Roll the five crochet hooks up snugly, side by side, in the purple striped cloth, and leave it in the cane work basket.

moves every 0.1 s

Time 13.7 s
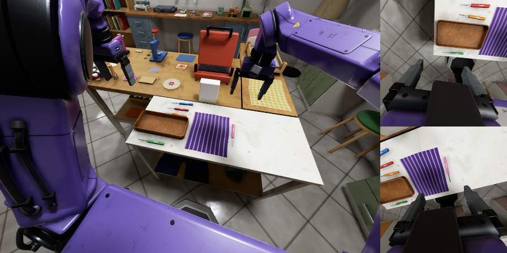C553 R554582350500600500595500469094e584531272 L435570356500600500595500469094e466508279

hold
B505500503
B518500509
B533500515
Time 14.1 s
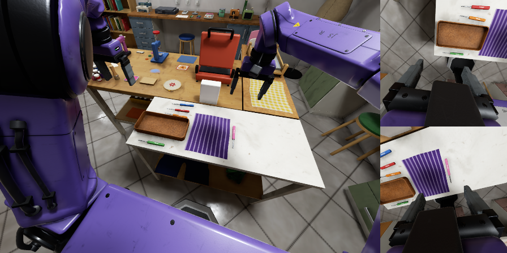C553 R554581351500600501595500470094e584531272 L435569357500600501595500469094e466508279

B540501518
B535501517
B521500510
hold
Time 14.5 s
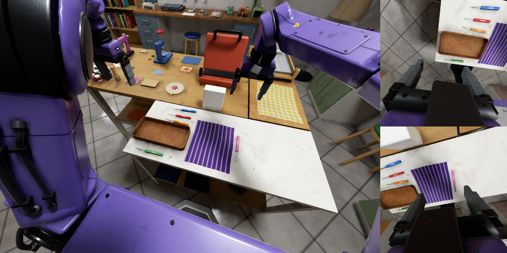C554 R554583349500600499595500470094e584531268 L435571356500600499595500469094e466508275

hold
hold
hold
hold
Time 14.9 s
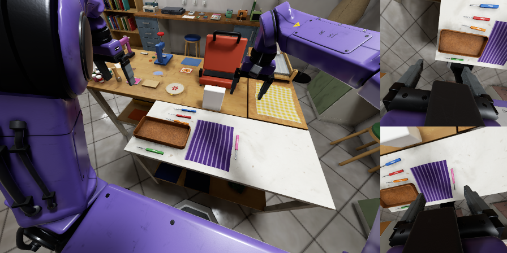C553 R554582350500600500595500470094e584531272 L435570357500600500595500469094e466508279

hold
hold
hold
hold
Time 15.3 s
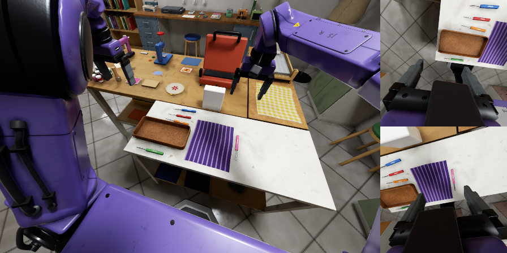C553 R554582350500600500595500470094e584531272 L435570357500600500595500469094e466508279

hold
hold
hold
L500501499
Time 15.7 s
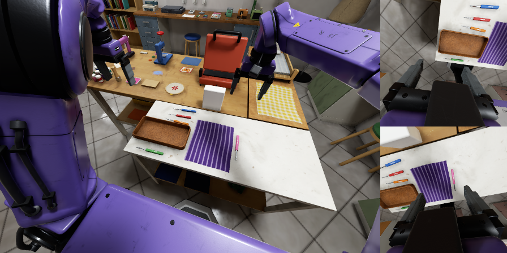C553 R554582350500600500595500470094e584531272 L435570356500600500595500469094e466508279

L502507500497503501500
L505518501494507502500e496502510
L510530503489512504500e493504516
L514542503486517505500e490506522
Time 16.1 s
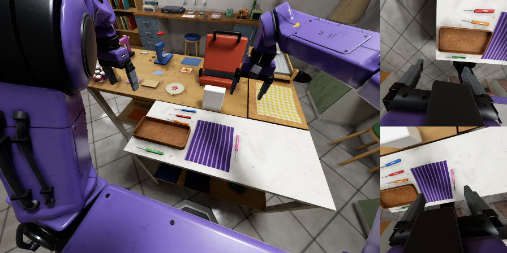C553 R554582350500600500595500470094e584531272 L437577357496600491592500460094e465509282

L518551503484522506500e488510529
L522558503482527506500e486514533
L527562503482531504500e483518537
L533564503483535502500e481521539
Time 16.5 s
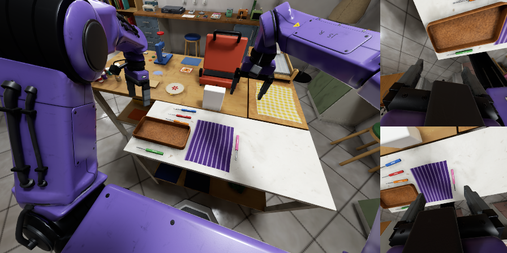C553 R554582350500600500595500470094e584531272 L445598358483595473573493432094e460513294

L538564503486537499500e479524539
L543561505489538496500e477528539
L547556507492538493500e475531537
L550548511496536490500e474534534
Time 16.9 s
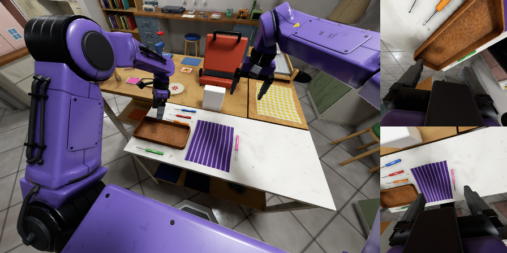C553 R554582350500600500595500470094e584531272 L461620360474591469533479408094e452524308

L551540515501533487500e473534530
L550530519504529484500e472534526
L546521522507524484500e472533522
L539513526509519484500e472531517
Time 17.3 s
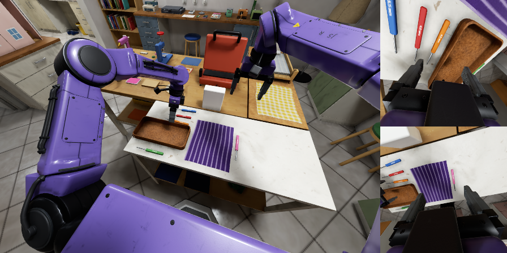C553 R554582350500600500595500470094e584531272 L478631367482596481496480402094e443536318

L532506528511515485500e474529513
L524500529511511486500e476525510
L517497526510508489500e480521507
L511495522508505491500e483517505
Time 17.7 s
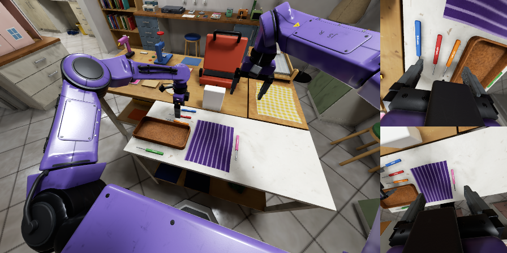C553 R554582350500600500595500470094e584531272 L486631377495600495480494402094e435546322

L506496516506503494500e488512503
L503497510504502496500e492507501
L501499505
L501500501501500499500
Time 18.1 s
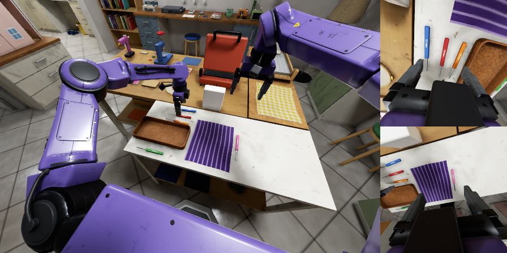C553 R554582350500600500595500470094e584531272 L488630380500600499478499403094e432549323

hold
hold
L500503500500500500468
L503520499
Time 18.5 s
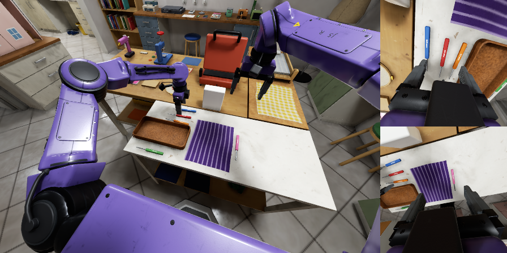C553 R554582350500600500595500470094e584531272 L488630380500600500478500402065e432549323

L507538499500500500460
R500500500 L507544498500500500474
L505538499
L502526499501500500500
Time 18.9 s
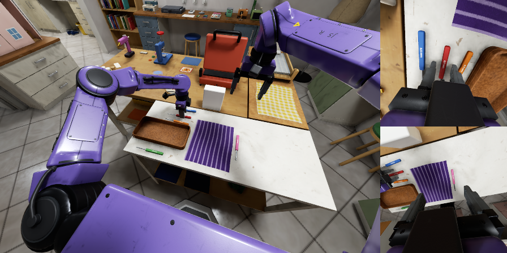C553 R554582350500600500595500470094e584531272 L490645380500600499478499402036e435555325

L501518499
L501509500
hold
L500501500
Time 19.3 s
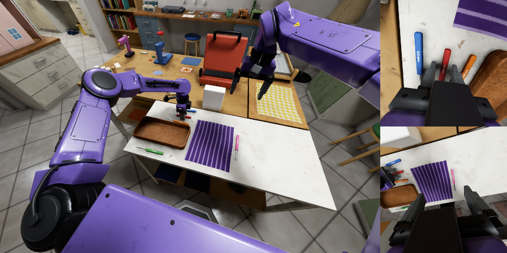C553 R554582350500600500595500470094e584531272 L490648380500600500478500402036e437557326

L500500499500500500464
hold
hold
L500500500
L500499500
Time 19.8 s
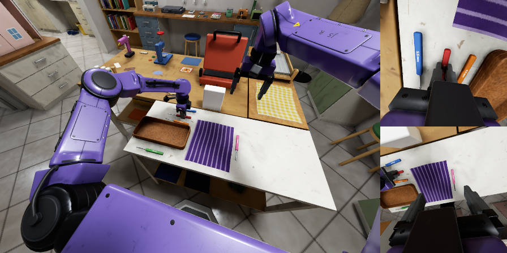C553 R554582350500600500595500470094e584531272 L490648380500600500478500402012e437557326

L500492500
L500482500e495493498
L500467500e492487496
L500459500
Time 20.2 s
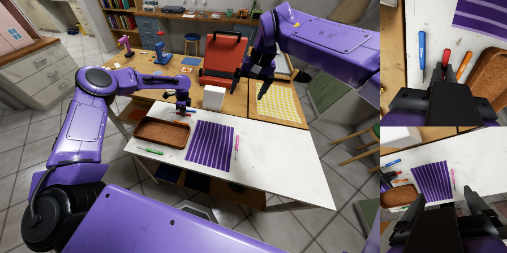C553 R554582350500600500595500470094e584531272 L490641380500600501478501402012e435555325

L500467500
L500483500
hold
hold
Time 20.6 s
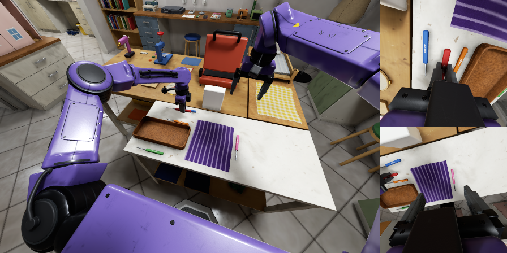C553 R554582350500600500595500470094e584531272 L490634380500600500478500402012e434551324

hold
R514519493 L515493484500501500500
R529539486500499500481 L530487468500502500500
R541554480 L543486455500503500500
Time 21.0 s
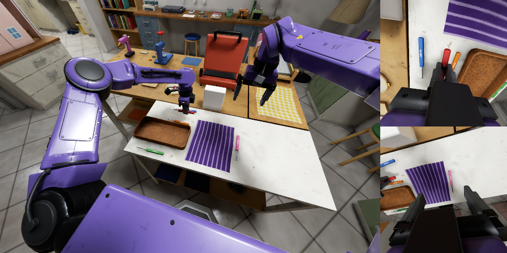C553 R561590347500600500595500470094e590533270 L497632373500600501477501403012e436548323

R544556478500499501460 L547490451e517484495
R542556479500499500460 L546495450e520487496
R540556480500499500460 L545499451500501500500e524489496
R539556480500499500460 L544503451499502500500
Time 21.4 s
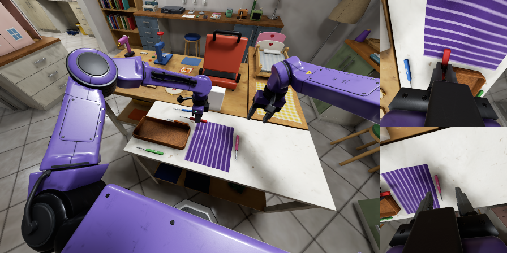C553 R576611340500600500596500471045e605539264 L513631356500600501475501403012e443543321

R540556480500499500481 L546506451
R539553481 L545511452499502500500
R534546483500499500500 L542516456
R522529489 L531523466500502499500e529508498
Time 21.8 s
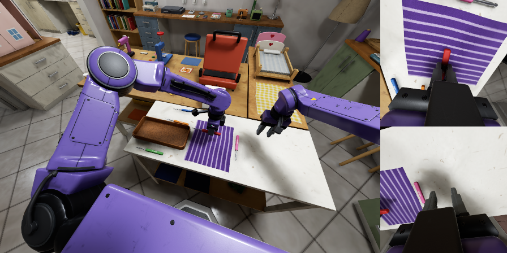C553 R588629334499600500596501472036e614547259 L528635339499600500473500404012e455541319

L521526477e521513501
L510527488
L503525496
R499500500 L500520500
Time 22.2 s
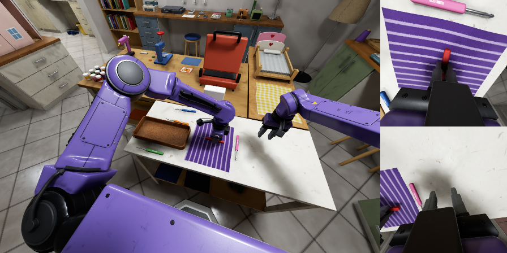C553 R590631333500600500596500473036e616549257 L532644335500600500472500404012e462545320

R500500500 L500515500
L500510500
L500507500
hold
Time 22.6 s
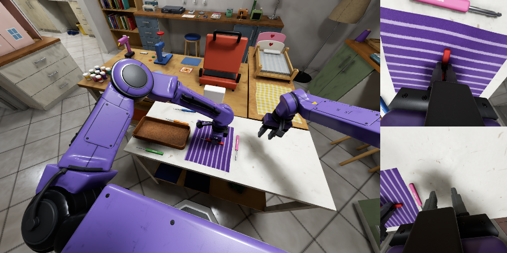C553 R590631333500600500596500473036e616549257 L532648335500600500472500404012e463548320

L499502500500500500510
L499500500500500500506
hold
L500495500
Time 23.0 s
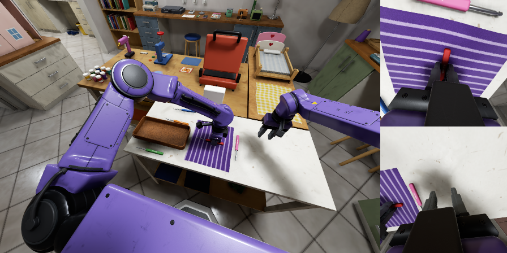C553 R590631333500600500596500473036e616549258 L532648335500600500472500404018e463548320

R497499500 L500490500
R480495499 L500481500
R461491498 L498473501
R447490498 L487463509e479482497
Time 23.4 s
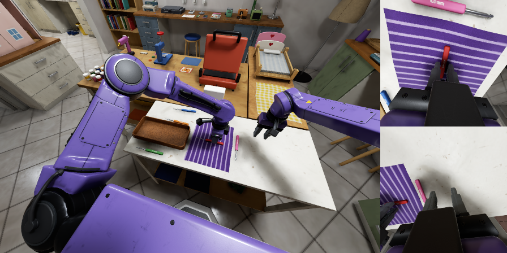C553 R581629333500600500596500473036e614548259 L532641335500600500472500404018e461544320

R444492498 L472457519500500500503e466481498
R448501498 L457462530500501500500e454486501
R456509498 L447473537500501500507e450492501
R472510499 L441485541500501501500e450499502
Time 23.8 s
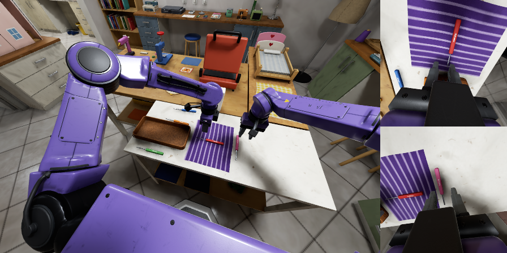C553 R564629332500600500596500473036e608546265 L517628346501600501471501404025e447539319

L439492543500501501503e453504501
R497501500 L439498543e456509501
L440502542500502501500
L444507539
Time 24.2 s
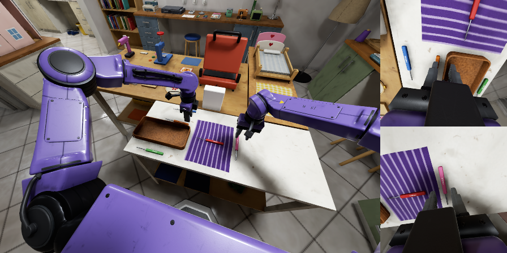C553 R562630332500600500596500473036e607547267 L495628361500600500469500405028e430541320

L451511534
L469509522500501500500
L486505510
hold
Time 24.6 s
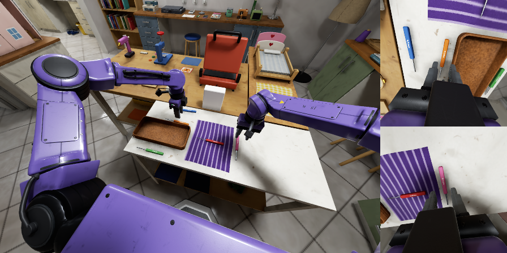C553 R562631332500600500596500473036e607547266 L485631368500600500468500405028e424545319

hold
hold
R501520503 L503519499
R501538505 L505537498e508518509
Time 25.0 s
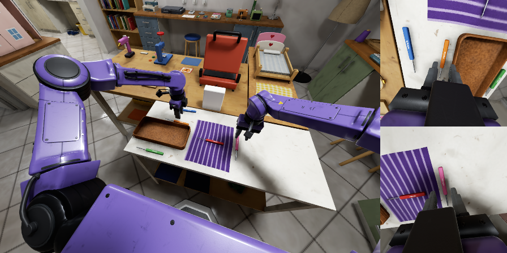C553 R562634333500600500596500473036e607547267 L486634368500600500468500405028e424545320

R502546505 L505545498
R501538504 L504538500
R500525501 L502526500
R499517499 L500517499
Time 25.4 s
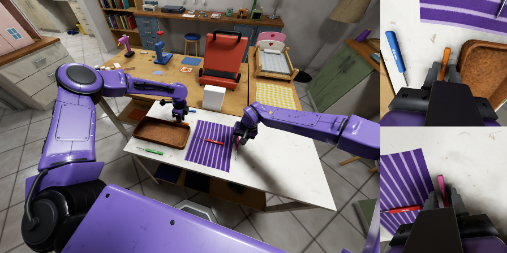C553 R562647333500600500596500473036e606555271 L487647368500600500468500405028e427552323

R500509499 L500509499
hold
L500501500
R500500500500500500464 L500500500500500500472
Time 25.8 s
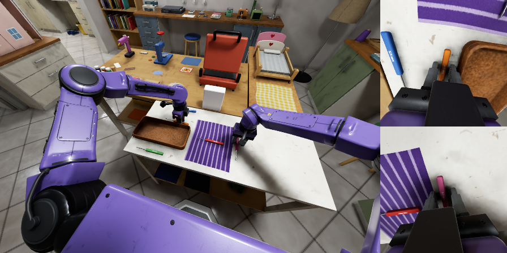C553 R563648333500600500596500473036e605556271 L487648368500600500468500405026e428553323

hold
hold
hold
R500499500 L500498500
R500492500 L500492500
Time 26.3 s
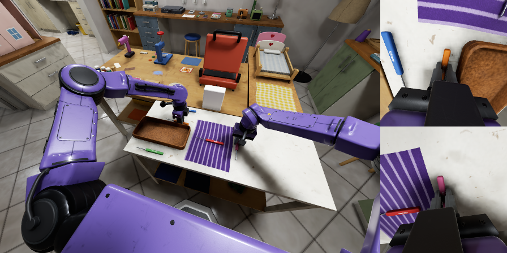C553 R563648334500600500596500473012e605556271 L487648368500600500468500405012e428553323

R500482500 L499482500
R500467500 L499468499
R500458499 L500458499e492483492
R500467499 L500467499
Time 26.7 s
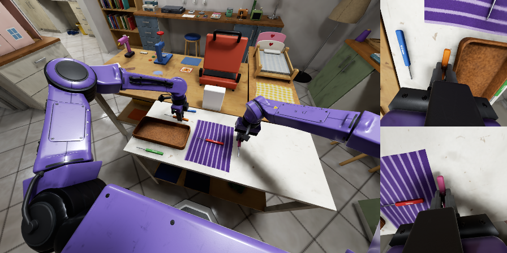C553 R563637334500600501596501473012e606551269 L487637368500600501468501405012e426548321

R500483499 L500483499
hold
hold
hold
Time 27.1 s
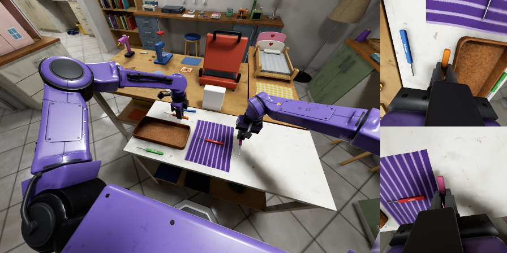C553 R563634333500600500596500473012e606549268 L487634367500600500468500405012e425546320

R517497501 L515493486
R535495503 L531487471500499500500
R549493504 L544486460
R552493504 L548490456500498501500e527485498
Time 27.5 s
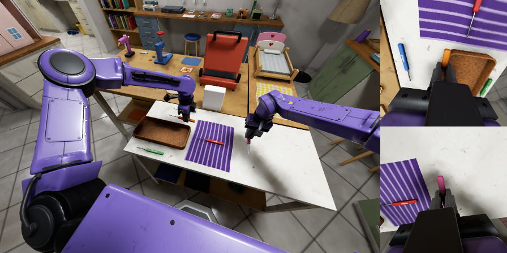C553 R575633335499600500596501473012e610549265 L497631358500600501469501405012e429542320

R551493504 L548496455e530489499
R547493504 L547499456
R532495503 L547503456499499499500
L547506456
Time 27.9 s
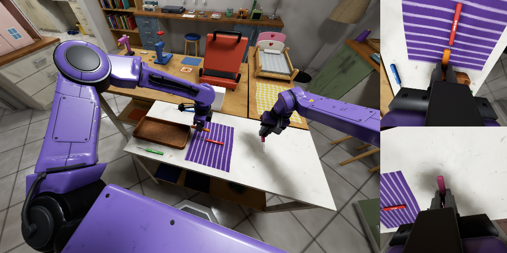C553 R590631336499600500596501473012e614549260 L515631342499600500471500404012e442538319

L546511457500498499500e540499498
L541517461
L532522470
L521527480
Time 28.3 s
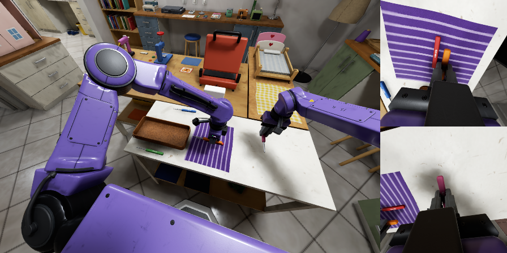C553 R590631336500600500596500473012e614550260 L528637329499600501472500404012e456539318

L511526490
L504525496
L500520500
L499515500
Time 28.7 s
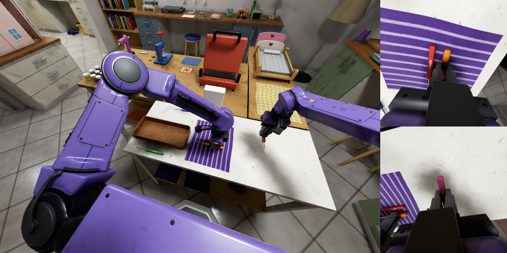C553 R590631336500600500596500473012e614550260 L530646327500600500472500404012e461543319

L499510500500500500500
L500507500
L500504500
L500502500500500500510
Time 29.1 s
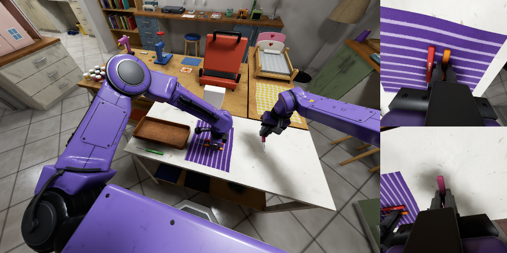C553 R590631336500600500596500473012e614550260 L530648327500600500472500404012e462544319

L500500500500500500506
hold
hold
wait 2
L500495500
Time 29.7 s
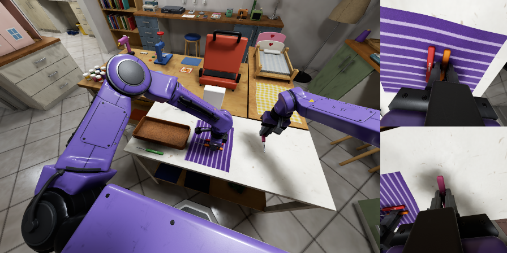C553 R590631336500600500596500473012e614550260 L530648327500600500472500404018e462545319

R499499500500502500500 L500490500
R494496500500514500500 L500481500e492492498
R487492499500527500500 L497474499e488488497
R474491499500537500500 L484465499e475479495
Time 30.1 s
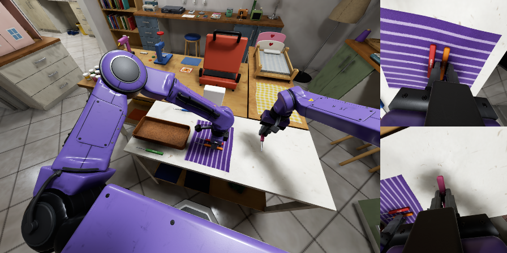C553 R588630336500600500591500459012e614549260 L530643327500600500472500404018e460542319

R463491499500540500500 L468460497e462473493
R451494499500540500500 L451466496500499500500e448473492
R443496499500540500500 L440475495500499500507e441478490
R437499498500540500500 L434485495e437485488
